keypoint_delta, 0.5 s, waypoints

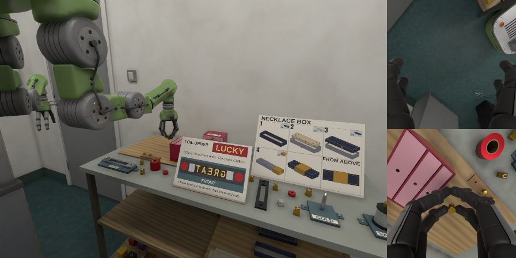R -129 320 949, 0 100 0, -93 0 -36, 0, tips 18 -8 146, 18 5 147, -18 13 147, -18 -13 147. L -874 301 1067, 1 100 0, 43 0 -90, 126, tips 18 84 140, 18 -84 141, -18 -84 141, -18 84 141. Base. Camera 456, 0 28 96, 100 -1 0

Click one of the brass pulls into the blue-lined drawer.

R551491495502500500502500500t500503499i500495498m500493498r500507498 L501499499499501501499501501t500500500i500500500m500499499r500500499 B500500500
